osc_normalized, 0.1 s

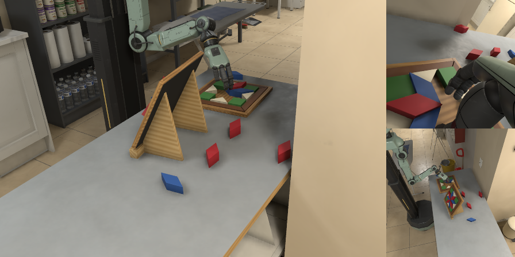R 512 3 68, 12 11 -99, 69 -72 0, 58, tips 19 17 149, 31 93 150, 8 96 150, -14 48 79. Base. Camera 1323 -1398 755, -51 71 -49, 83 56 -5

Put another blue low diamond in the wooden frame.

[0.017, 0.111, 0.004, -0.018, 0.006, 0.220, 0.04, 0.000, -0.010, 0.000, 0.000, 0.012, 0.000, 0.000, 0.000, 0.000, 0.000, 0.000, 0.000, 0.000, 0.000, 0.000]
